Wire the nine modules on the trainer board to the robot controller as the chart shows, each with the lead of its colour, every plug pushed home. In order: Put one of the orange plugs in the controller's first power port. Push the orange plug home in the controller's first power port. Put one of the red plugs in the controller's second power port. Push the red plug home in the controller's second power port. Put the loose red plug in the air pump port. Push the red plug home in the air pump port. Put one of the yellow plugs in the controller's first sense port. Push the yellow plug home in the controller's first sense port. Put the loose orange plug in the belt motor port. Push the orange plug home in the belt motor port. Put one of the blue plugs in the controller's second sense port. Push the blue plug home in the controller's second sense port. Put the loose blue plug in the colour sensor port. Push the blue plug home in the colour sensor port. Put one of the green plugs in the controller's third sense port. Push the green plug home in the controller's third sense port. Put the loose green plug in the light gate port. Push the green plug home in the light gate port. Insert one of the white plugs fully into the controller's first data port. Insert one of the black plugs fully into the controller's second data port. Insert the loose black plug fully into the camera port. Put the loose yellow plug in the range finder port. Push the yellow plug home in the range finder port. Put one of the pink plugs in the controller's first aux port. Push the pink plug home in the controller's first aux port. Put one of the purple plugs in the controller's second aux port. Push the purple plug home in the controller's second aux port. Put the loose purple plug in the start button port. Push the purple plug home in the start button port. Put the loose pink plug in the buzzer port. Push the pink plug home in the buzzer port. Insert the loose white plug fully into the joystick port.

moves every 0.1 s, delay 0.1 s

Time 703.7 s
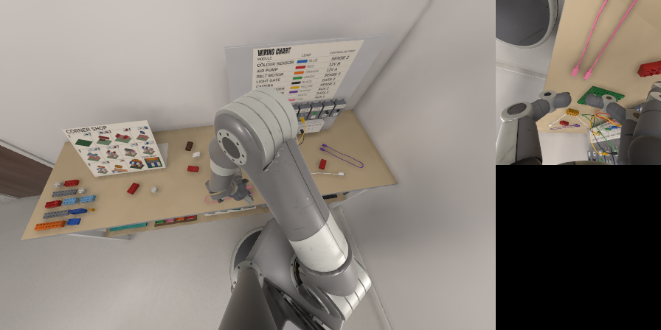C562 R497707323535589528449494586023t500476658i530625657m500522660r470624657e502550291 E533562

R502505501
hold
hold
R501505500
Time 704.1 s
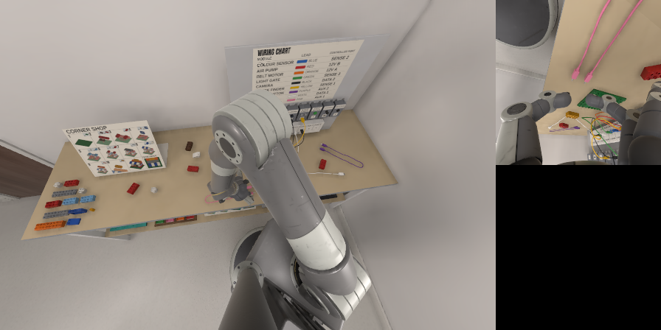C562 R498709323535590528448494585023t500476658i530625657m500522660r470624657e500552293 E533562

R501513501500501500500
R501523502
R503530503500501500500
R504533503
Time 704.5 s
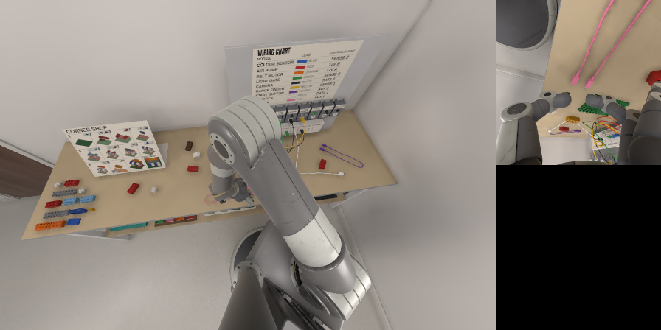C562 R498716324535590527450494586023t500476658i530625657m500522660r470624657e497557295 E533562

R505531503501501501500
R505523503501501501500
R504514502
R503507502
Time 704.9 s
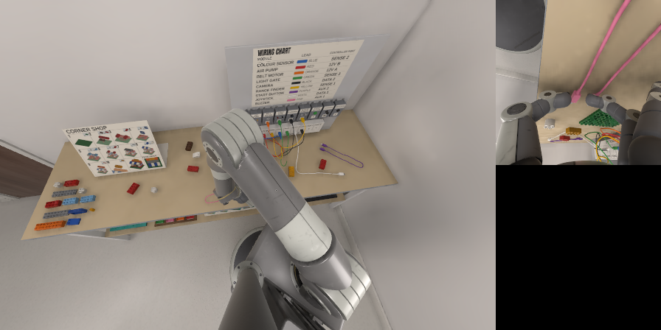C562 R500728325535590527451493587023t500476658i530625657m500522660r470624657e491568300 E533562

R501503501500500500500
Rt500499501
hold
hold
Rt500504501m500495500
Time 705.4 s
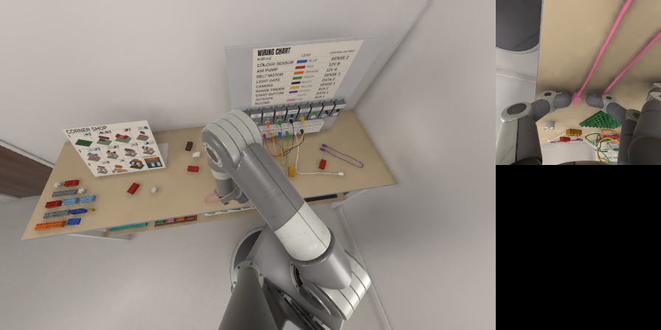C562 R501729326535590527451494587023t500476657i530625657m500522660r470624657e491570301 E533562

hold
Rm500495500
Rt500503501m500495500
Rm500495500
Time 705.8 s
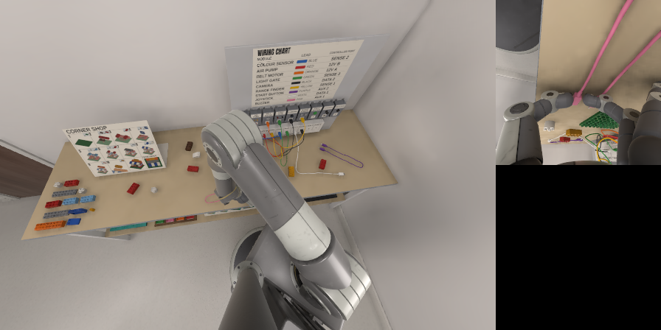C562 R501729326535590527451494587014t500480657i530625657m500517660r470624657e491570301 E533562

Rt500503501m500495500
Rt500501499m500495497
Rt500507495i500496503m500486491r500494505
Rt500513492i500492506m500478485r500493506
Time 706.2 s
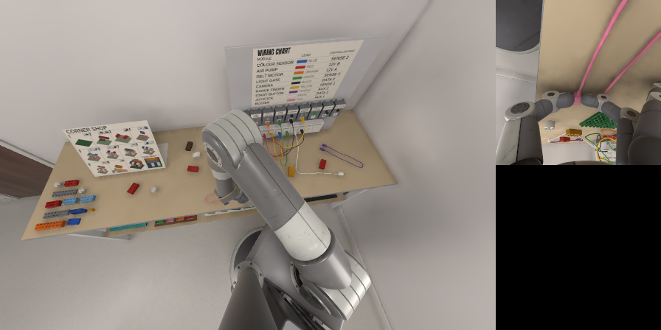C562 R501729326535590527451494587009t500481657i530625657m500514660r470624657e491570301 E533562

R500501500t500515491i500492506m500477485r500492506
Rt500516491i500492506m500476485r500492506
Rt500516491r500492506
Ri500492506r500492505
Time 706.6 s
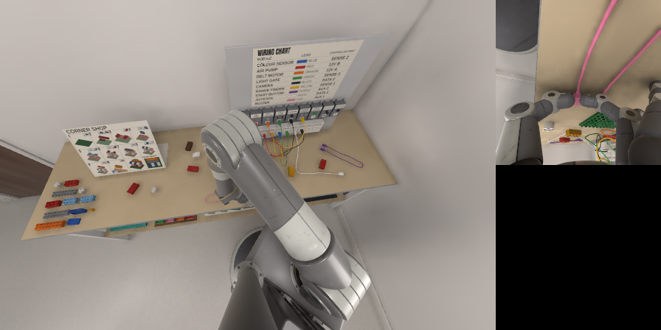C562 R501729326535590527451492587007t500482657i530621659m500512659r470614665e491570300 E533562

Rr500492505
Ri500492506r500492505
R501502499r500492505
R501500499r500492505
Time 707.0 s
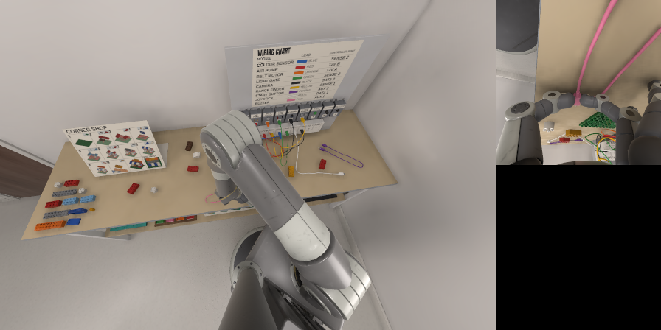C562 R501729326535590528451492587006t500482657i530620660m500512659r470604672e490570300 E533562

R501498499
R501494499
R501490499i500492506r500499500
R501487500t500514491i500492505m500477486
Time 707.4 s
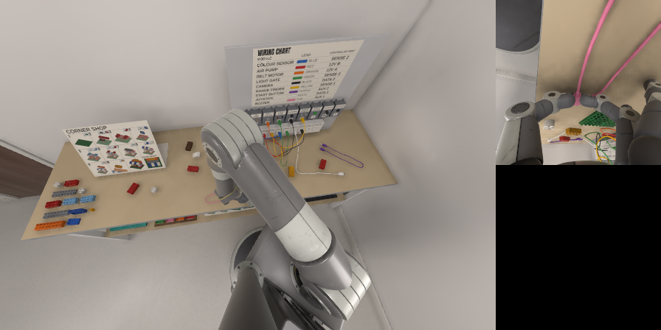C562 R501727326535590527451492587006t500483657i530615665m500512659r470598676e491568300 E533562

R500484500t500511494i500492505m500482490r500498500
R500483500t500508496i500492505m500487494r500495502
R500484500t500507497i500492505m500489495
R500488500i500492504r500497501
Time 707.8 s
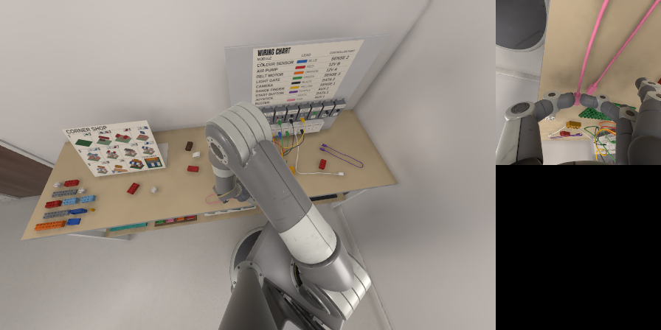C562 R501721326535590527451493587007t500482657i530605671m500512659r470594677e495563298 E533562

Rt500507496i500492504r500499500
Ri500493504r500501499
hold
hold
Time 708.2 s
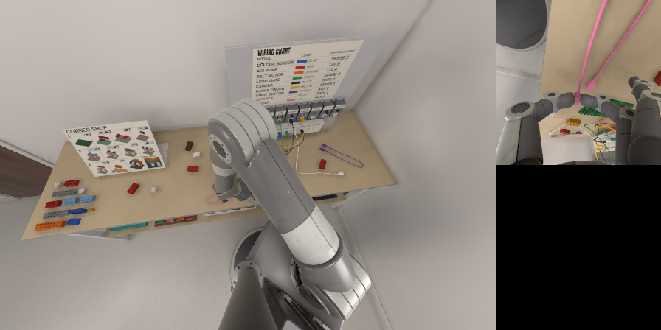C562 R501718326535590527451493587007t500482657i530596676m500512660r470593677e496560297 E533562

Ri500516491r500513494
Rr500516491
Ri500516490r500516491
Ri500515489r500515490
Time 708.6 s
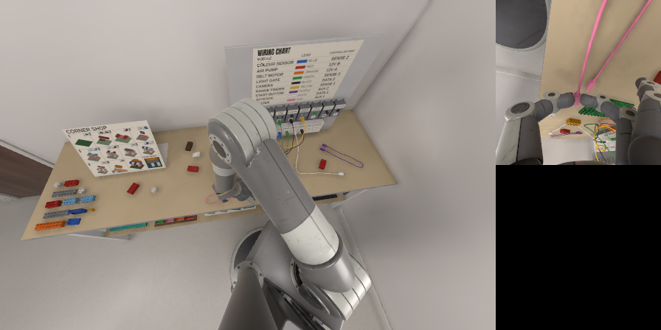C562 R501718326535590527451493587007t500482657i530609669m500512660r470606670e496560297 E533562

Ri500514489r500514490
Rr500512491
Ri500507495r500508493
Rr500505496
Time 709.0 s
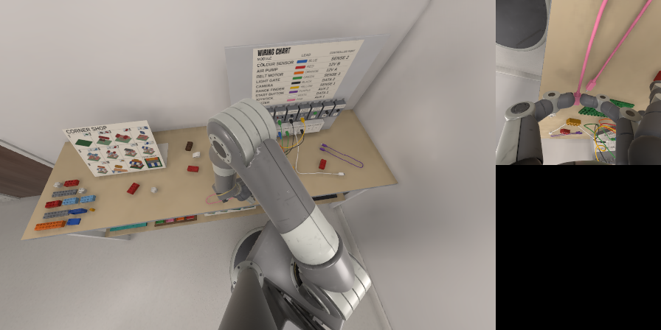C562 R501718326535590527451493587007t500482657i530623658m500512660r470623658e496560297 E533562

hold
hold
R501490500
R500478500
R499461500499500501500
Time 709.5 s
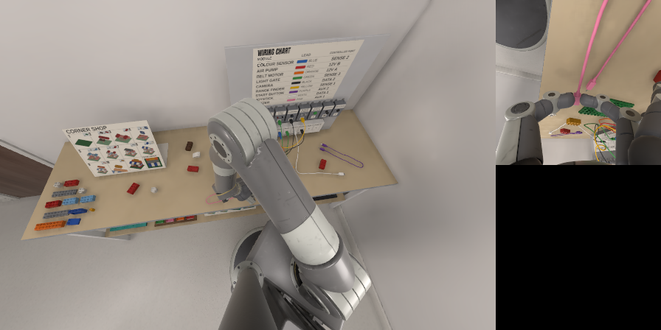C562 R501717326535590527451493587007t500482657i530626656m500512660r470626655e497559297 E533562

R497447501499501502500
R495436502499502502500
R493429503498502502500
R490423504498503502500
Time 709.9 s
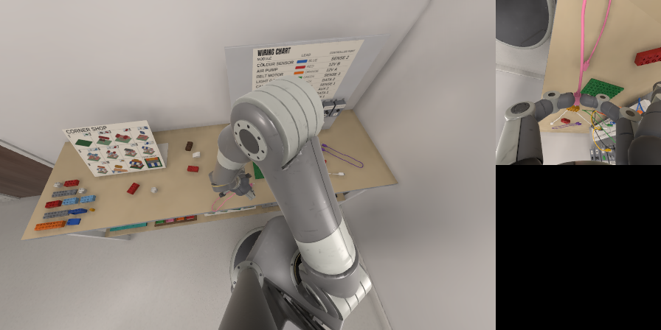C562 R499695326533591526452492587007t500482657i530626656m500512660r470626656e511542288 E533562

R488420504498504502500
R486419504498504502500
R486419505498504502500
R486418505498504502500
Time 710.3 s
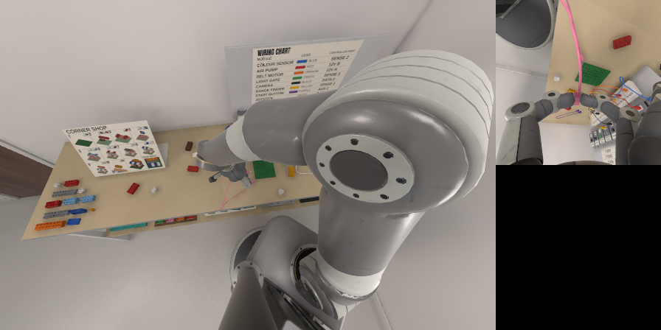C562 R494660328530593523456492589007t500482657i530626656m500512660r470626656e528526269 E533562

R486418505498504501500
R486419505498504500500
R486419505499504500500
R487419505499504499500
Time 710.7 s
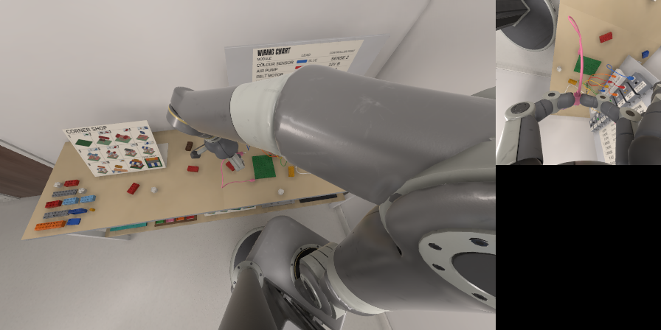C562 R488624330528594520461493592007t500482657i530626656m500512660r470626656e536521255 E533562

R490421505499504499500
R496432506500503499500
R503446506500502498500
R513464505
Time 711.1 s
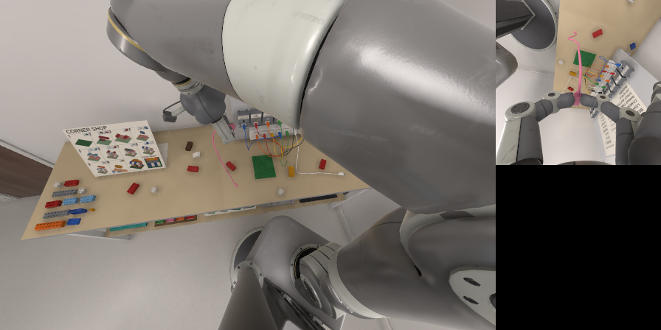C562 R484591332529594518465493594007t500482657i530626656m500512660r470626656e537521253 E533562

R521480506500501497500
R528491507501500497500
R534497508501499497500
R540500510501498497500
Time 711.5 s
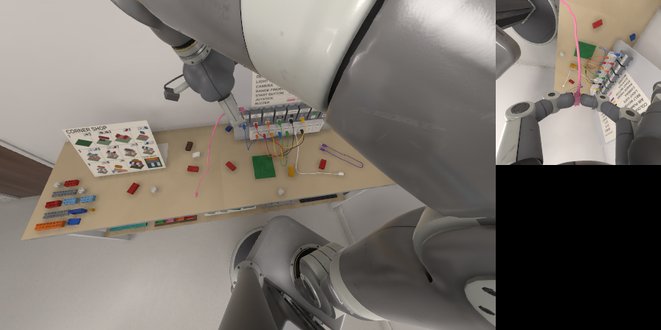C562 R493580334532593518466493594007t500482657i530626656m500512660r470626656e539520250 E533562

R545500513501498497500
R550500516501498496500
R554500518501498496500
R560499521502497496500
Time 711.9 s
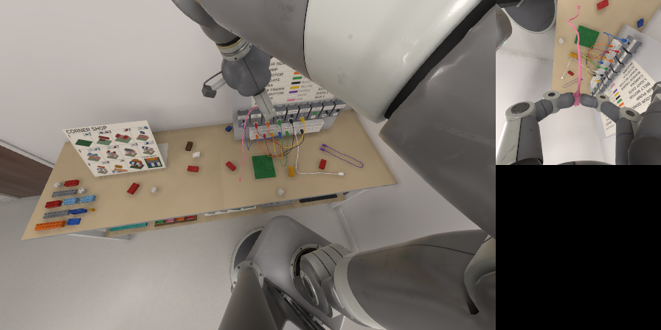C562 R512580340536591521463494592007t500482657i530626656m500512660r470626656e543519244 E533562

R566499524503497496500
R571500525503497495500
R574500525502496495500
R577500523503496495500
